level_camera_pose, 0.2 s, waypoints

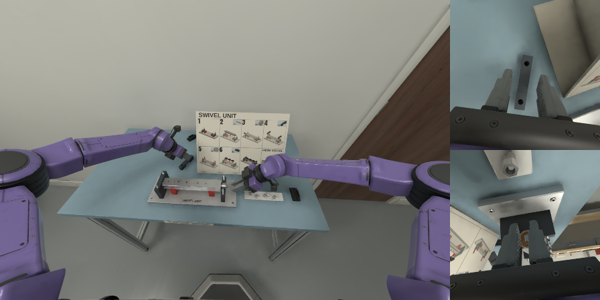R 42 558 337, -68 73 4, -6 0 -100, 16. L -204 558 515, 24 88 40, 86 0 -52, 39. Base. Camera 1482, 0 71 71, 100 0 0
R511639334432573504494500400016 L449640379524588540586500448039 B500500500

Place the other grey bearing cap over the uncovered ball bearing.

R510639334432573504494500400016 L449646379523588540586501449039
